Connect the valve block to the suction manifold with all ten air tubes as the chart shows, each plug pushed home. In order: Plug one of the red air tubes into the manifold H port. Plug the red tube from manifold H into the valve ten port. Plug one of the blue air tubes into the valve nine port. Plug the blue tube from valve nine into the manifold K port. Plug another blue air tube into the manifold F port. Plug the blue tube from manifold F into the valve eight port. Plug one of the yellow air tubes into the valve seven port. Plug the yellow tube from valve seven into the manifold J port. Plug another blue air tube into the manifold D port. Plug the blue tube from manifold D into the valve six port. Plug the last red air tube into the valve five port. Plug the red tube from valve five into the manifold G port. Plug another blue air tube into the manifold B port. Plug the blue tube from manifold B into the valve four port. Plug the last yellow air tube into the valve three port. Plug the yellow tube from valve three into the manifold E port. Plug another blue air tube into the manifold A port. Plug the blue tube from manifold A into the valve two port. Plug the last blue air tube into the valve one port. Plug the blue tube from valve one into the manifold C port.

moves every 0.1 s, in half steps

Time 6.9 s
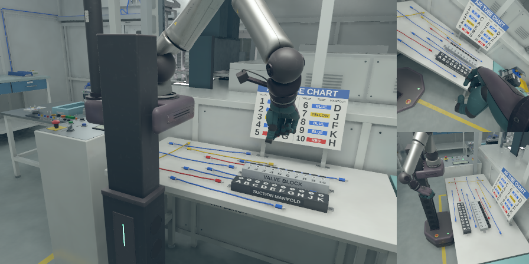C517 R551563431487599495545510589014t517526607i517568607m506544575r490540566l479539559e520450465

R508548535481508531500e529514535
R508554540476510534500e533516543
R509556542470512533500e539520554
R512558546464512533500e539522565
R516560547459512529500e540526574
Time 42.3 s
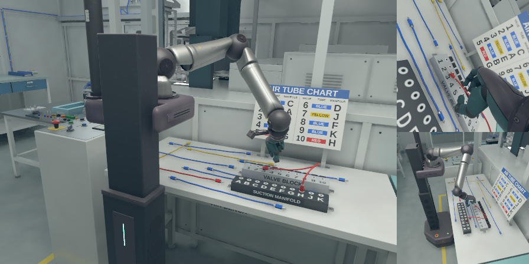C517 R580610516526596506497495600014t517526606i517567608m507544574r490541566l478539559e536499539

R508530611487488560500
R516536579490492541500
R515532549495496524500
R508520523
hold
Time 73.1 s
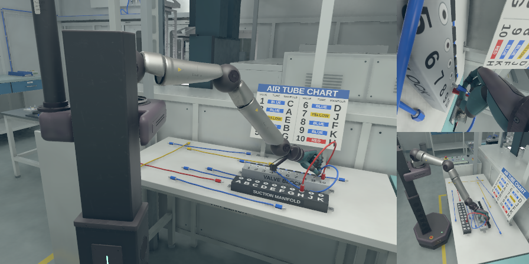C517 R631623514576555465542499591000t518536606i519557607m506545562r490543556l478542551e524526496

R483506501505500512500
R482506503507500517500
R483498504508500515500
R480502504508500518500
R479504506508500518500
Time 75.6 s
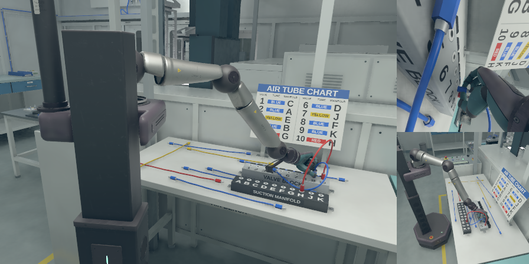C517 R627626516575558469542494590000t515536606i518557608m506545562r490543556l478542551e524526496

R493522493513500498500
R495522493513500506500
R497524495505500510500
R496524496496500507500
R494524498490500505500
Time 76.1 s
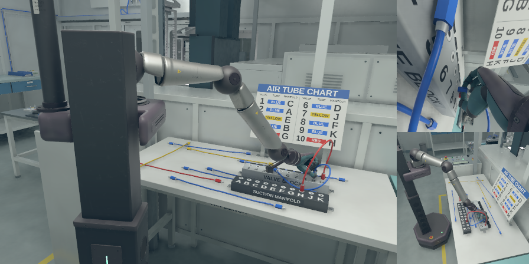C517 R627627515574561472542490590000t514536605i519557607m506545562r490543556l478542551e525527493

hold
hold
hold
R496506499499500501500
R494510498
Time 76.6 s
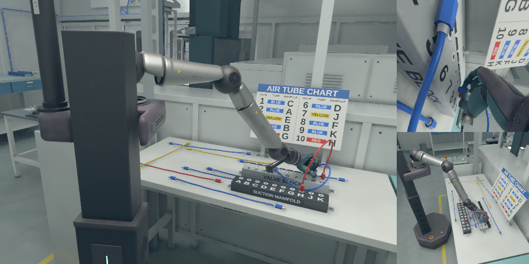C517 R627627516574561471542492590000t514536605i519557607m506545562r490543556l478542551e525527494

R494508498
R494504498
hold
R494504498
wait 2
R494506498t506521487i505479486m500500501r500500501l500500501
R494506498499500501500t505510496i502491494m500499505r501498503l500500503
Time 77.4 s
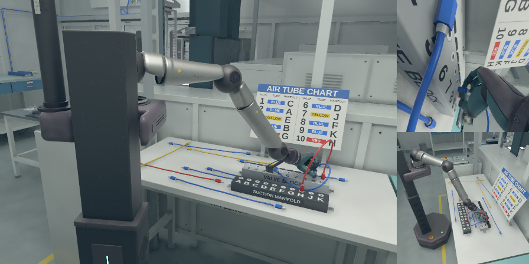C517 R627627516574561471542492590000t514536605i518557608m506545563r490542556l478542551e525526494

R494508498t503496500i499505499m500497508r500498506l501498507
Rt503491502i499510500m500499508r500498509l501498504
Rt503489502i499511500m500500508r500499508l500499502
R497500497m500500505r500500506l500500502
R496496499t500497499i499502500m499501506r500501504
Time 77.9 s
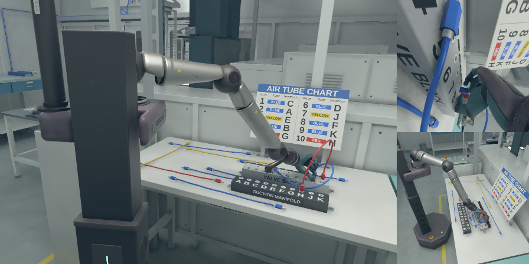C517 R626628516574561471542493590015t518525607i517569607m507543572r490540566l478540557e525526494

R490490502t500500499i500499500m499501506r500501503
R479480508m499502506l501500501
R467468513502500504500m500501504
R450456520505504510500m500500499r500500499l500500501
R435444525510508516500r500500498l500499501
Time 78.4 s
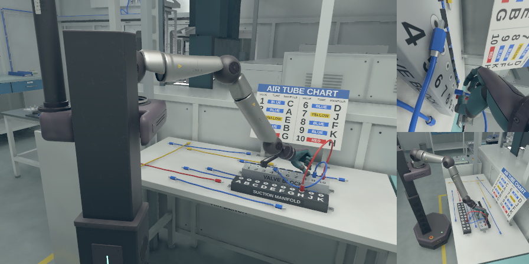C517 R620623518571564471543493590015t518526606i517568607m506544577r490541568l479540559e524518498

R423438530514520526500
R416436532522532535500m500500498
R415442529528544544500
R421452523534552549500
R429466517540556551500
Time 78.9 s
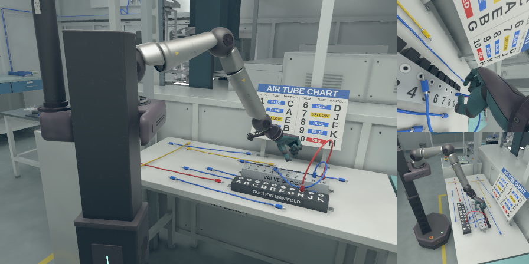C517 R602612524542585470568492573015t518526606i517568607m506544574r490541567l479539559e518495504

R434476514543558551500
R440486508547556547500
R446498503548554542500
R457516497549550535500
R468532491544544528500
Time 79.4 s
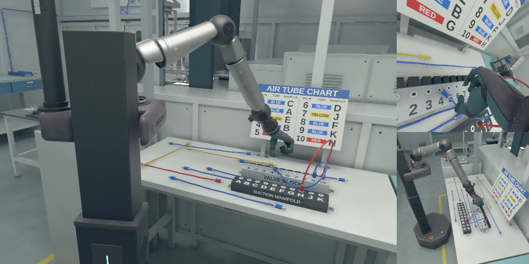C517 R589612527504600494592499539015t518526606i517568607m506544574r490541567l479539559e518486499

R482536490534532519500
R492530491522520511500
R497518495
hold
R497502497501500501500
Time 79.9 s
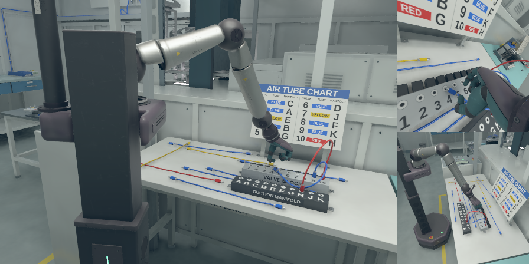C517 R587617526497600507596501527015t518526606i517568607m506544574r490541567l479539559e524490489

hold
hold
R499510501503500500500
R499524507506502500500
R499544510508502499500
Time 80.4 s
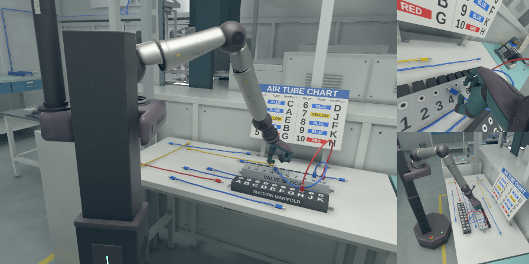C517 R587620527496600509596501527015t518526606i517568607m506544574r490541567l479539559e525492487

R498554511508502499500
R498552506508500499500
R497542503
R497526500
R497516500
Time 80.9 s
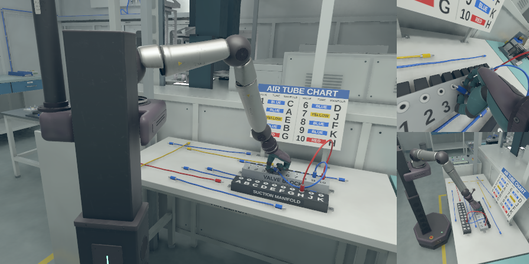C517 R587629528496599513596500527015t518526606i517568607m506544574r490541567l479539559e529502482

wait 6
R497500497
hold
hold
hold
R498498496t500505500i500495500
hold
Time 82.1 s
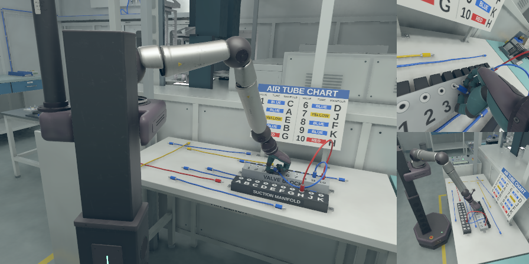C517 R587630528496599513596500527013t518527606i517567607m506544574r490541567l479539559e529503482

hold
R497498500i501495500
Rt500501500
R497498503t500502500i501495500
Rt500503500i500495500
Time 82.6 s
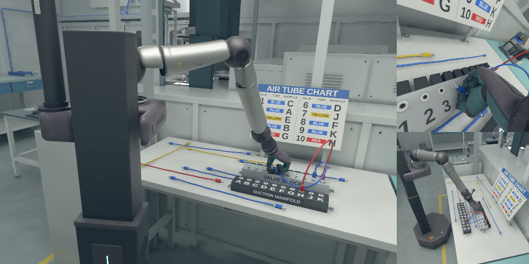C517 R587630528496599513596500527005t518532606i519560608m506544574r490541567l479539559e529503482

R499498499t500501500i499500500
R498496496t501508496i501492495m500500499r500500498l500500499
R498490496t502517490i504484489m500500497r500500497l501500497
R499478499t503523485i505479484r500500497
R499466499t503521487i505481487m500500497r500500497l501501497
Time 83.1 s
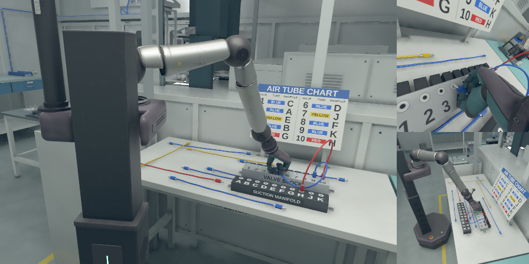C517 R587629528496599513596500527001t518535605i519557606m506544572r490540564l479539557e529502482

R499460499t503522487i505479486m500500497r500500497l501501497
R499462499m500500497r500500497
R497476497m500500497r500500497l500500498
Rm500500497r500500497l500500498
R497496497
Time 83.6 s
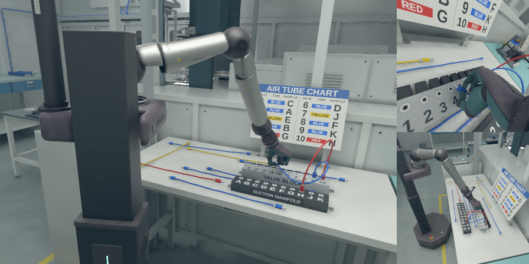C517 R587623528496599513596500527000t518535605i519557607m506544567r490540559l479540553e528496482

Rm500500497r500501497l500501498
hold
R499494499
R498482496497498500500m500501498r499501499l500501499
R499462489496496499500
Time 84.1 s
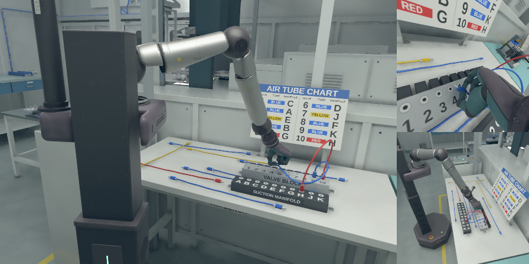C517 R587622528496599513596500527000t518536605i519557607m506544564r490541557l479541551e528495482

R500426476490490496500
R500398457483484493500
R503378439474476490500
R505376422467472486500
R508380406461466484500
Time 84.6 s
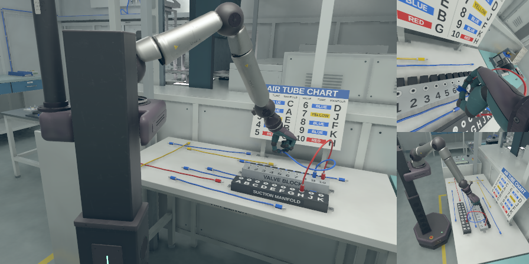C517 R588602518501600499592499539000t518536605i519557607m506545563r490542556l478542551e520476483

R513388394458464479500
R520400384455464476500
R526412377453466472500
R535428373454470467500e478458465
R545446371455476466500e492476461
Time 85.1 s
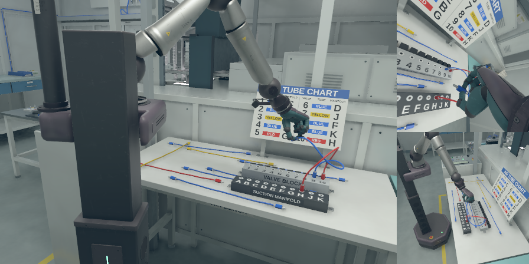C517 R594581493524592470579500562000t518536605i519557607m506545563r490542556l478542551e511460477

R557472369458482466500e512504462
R564498373463486467500e530528466
R566530380468486469500
R561558389471486472500
R552588405474484475500
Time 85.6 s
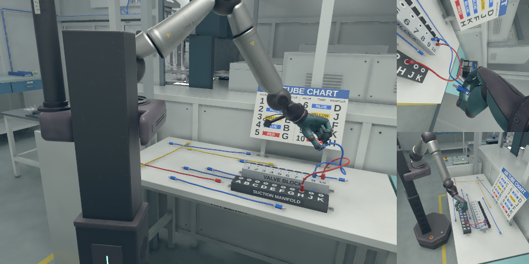C517 R607580468547575452571500570000t518536605i519557607m506545563r490542556l478542551e518467468

R542610422477482474500
R529628449482478478500
R522636472486476480500
R516628503489474485500e541636478
R513610528494474489500
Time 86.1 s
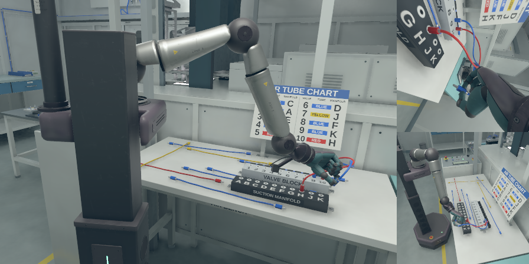C517 R617607455566557451559501581000t518536605i519557607m506545563r490542556l478542551e531494462

R512578550498476493500
R511548560498480496500
R511526566500486497500
R511514566500488500500
R509508562500490500500
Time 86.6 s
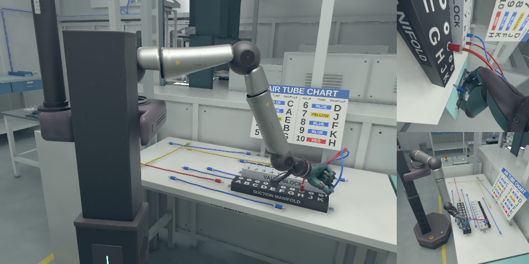C517 R620618467574554460547500588000t518536605i519557607m506545563r490542556l478542551e533508465

R509506556500492500500t502521487i505478484r500501499
R507504543500494500500
R503504530
R502498515
R499498507
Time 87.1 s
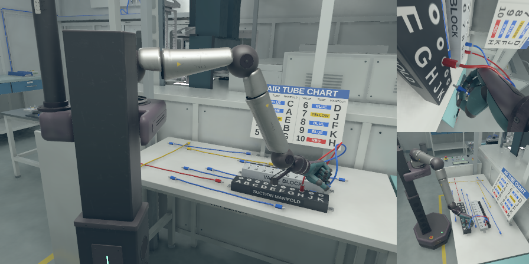C517 R622620476576554463543501590000t518535606i519557607m506545563r490543556l478542551e533510469

hold
hold
R500508500501498499500
R501516501
R500522500
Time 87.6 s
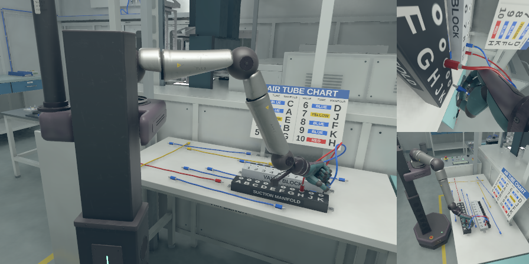C517 R622621476576554464543500590000t518535606i519557607m506545563r490543556l478542550e533511469

R499518501
R496514502
R493510502
R490508502
R489508504
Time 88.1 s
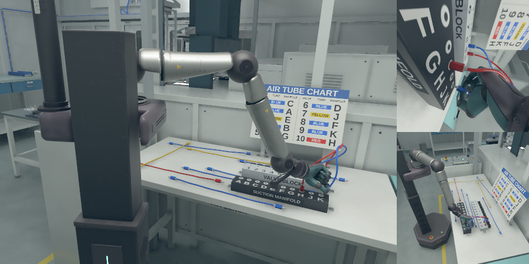C517 R622623477576554465542499591000t517536605i519557608m506545563r490543556l478542550e533514469

R486506504502500507500
R482506503505500512500
R485500502508500515500e501480477
R483500504508500518500
R480502504508500518500
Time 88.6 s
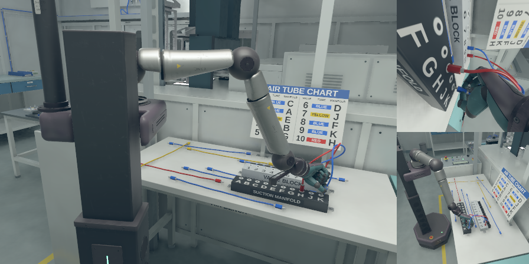C517 R620624478571562467543499591000t516536606i519557608m506545563r490543556l478542550e533511467

R478504504507500519500
R476504506507500519500
R479506506508500518500t505524483i505476483
R483508504503500508500
R489508501498500496500
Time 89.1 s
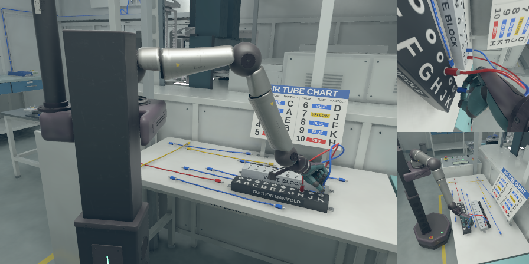C517 R618624478566569470543499590001t514535607i519557608m506545563r490543555l478542550e533508462

R489508501495500493500
hold
hold
hold
hold
R490510499500500497500
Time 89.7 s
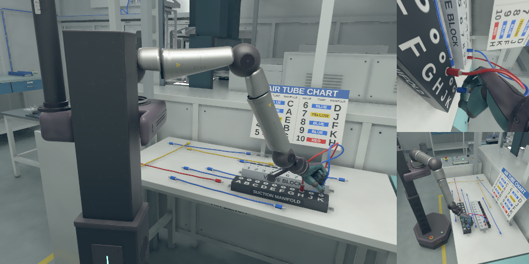C517 R618624478568566469543499590001t514535607i519557608m506545563r490543555l478542551e533509465

R490514499501500487500
R490518499502500480500
R490518499503500476500
R492518501503500479500
R493522499505500488500
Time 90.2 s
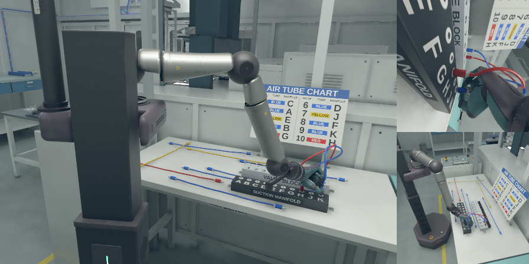C517 R618625478577557470542491590000t514536606i519557608m506545563r490543555l478542550e533514466

R493526499
R493526499497500500500
R489526501493500496500
R487528502491500489500
R486530501496500486500
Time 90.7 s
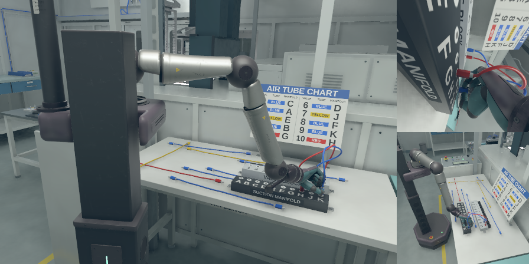C517 R618626478580552469542489590000t512537605i519557608m506545563r490543555l478542551e533518466

R486530498503500487500
R488530495510498495500
R490530494512498505500
R493528496506498508500
R491526498495500506500
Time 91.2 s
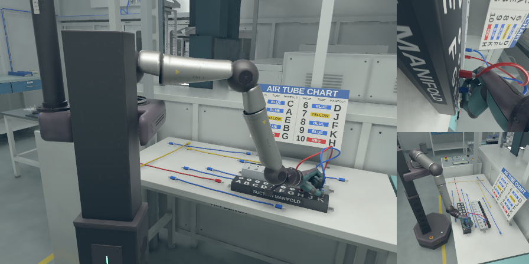C517 R618627478580554474541482589000t511537605i519557608m506545563r490543555l478542551e533521464

R492526501489500504500
hold
hold
hold
R496508499497500500500
R493512499
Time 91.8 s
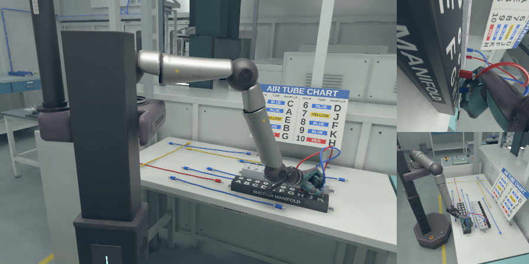C517 R618627478579554472541486590000t511537605i519557608m506545563r490543555l478542551e533519466

R491508498496500499500
R491504498
hold
Rt509523484i506475481
hold
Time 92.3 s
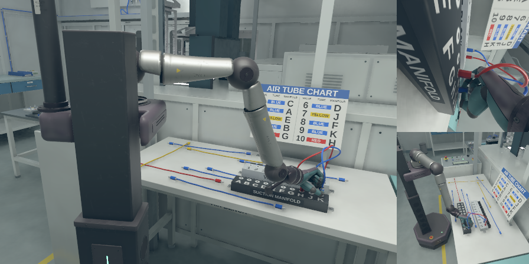C517 R618627478579554472542486590000t512537605i519557609m506545563r490543555l478542551e533519466

hold
Rt508521486i505478483m500500501r500500501l500500501
R493508499t507511495i503489492m500499505r500498503l501498502
Rt505498500i500502497m500498508r500498506l501498504
Rt504493501i497507499m500500506r500498509l500498505
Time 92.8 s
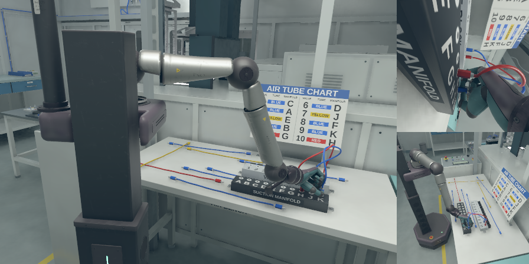C517 R618627478579554471542487590001t515535606i522559608m506543569r490541560l479540554e533518466

R490512499t504492501i493508499m500500506r500499508l500499504
R493506499t502493501i496507500m500500505r500500506
R489498501t501498500i499502500r500500504l500500502
R483492501t500501500
R476486500l501500502
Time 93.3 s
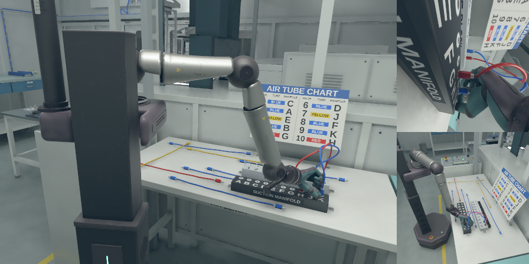C517 R616627479579554471542487590010t518529607i517566608m506543574r490540568l478539558e533518466

R471482493i500499500r500500499
R466482478
R464484460r500500498l500500501
R467486441
R470488431
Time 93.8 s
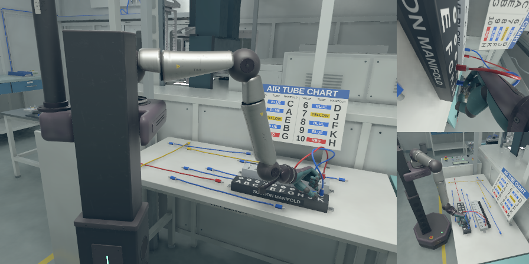C517 R610623472579554471542487590009t518530607i517565608m506543574r490540566l479539560e533512464

R473490431e502488456
R478492440
R483494456
R488494471
R493496483
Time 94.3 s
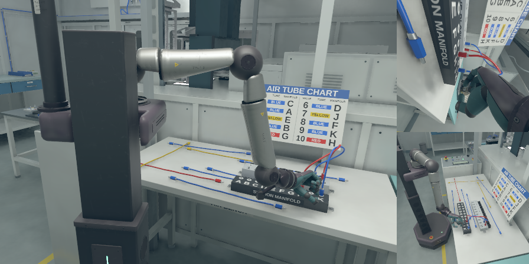C517 R606622461579554471541487590009t518530607i517565608m506543574r490540566l479539560e533510457

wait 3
R497498500
hold
Rt499497500i500502500
hold
hold
